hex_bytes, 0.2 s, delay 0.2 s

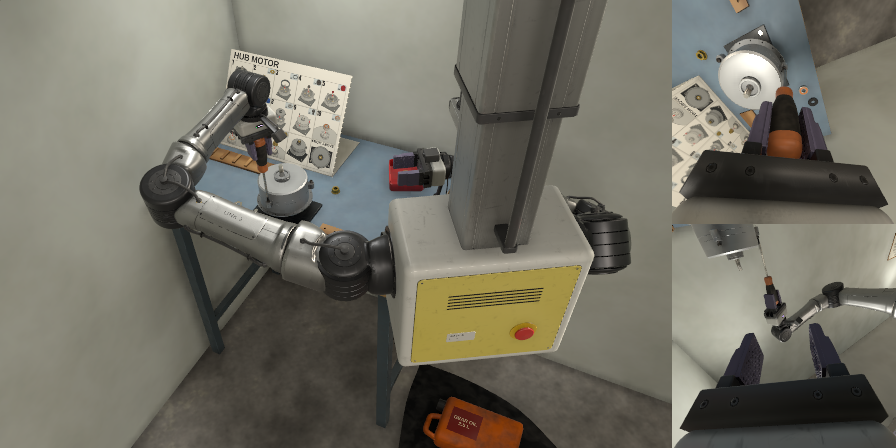R 122 914 1132, -99 0 -10, 10 0 -99, 56. L -223 855 1154, 0 100 0, -87 0 -50, 29. Base. Camera 1922, -3 69 72, 100 4 0

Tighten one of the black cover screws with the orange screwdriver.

8008008008008008006848057FE8017FB802D7DBDA800800800
